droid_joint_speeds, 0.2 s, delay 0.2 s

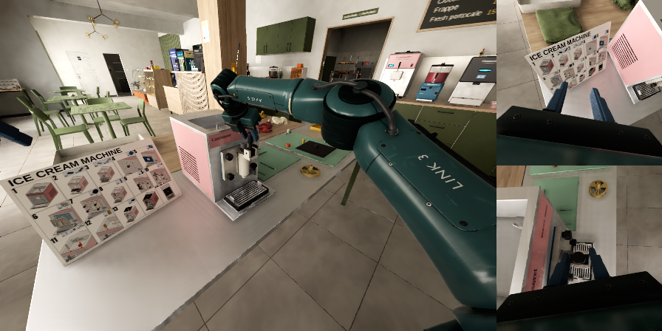R joints 113 3 -112 45 -94 88 82, 669 -142 323, 40 -40 -82, -70 -72 1, 36. L joints 147 68 -120 100 -86 76 30, 511 380 412, 64 0 -77, 0 -100 0, 43. Torso joints 378. Base. Camera 118 -19 531, 85 -18 -50, -20 -98 0

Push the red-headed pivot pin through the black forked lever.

[0.16, 0.22, 0.07, 0.14, 0.07, 0.10, -0.28, 0.68, 0.00, 0.00, 0.00, 0.00, 0.00, 0.00, 0.01, 0.61, 0.000, 0.000, 0.000, 0.00]
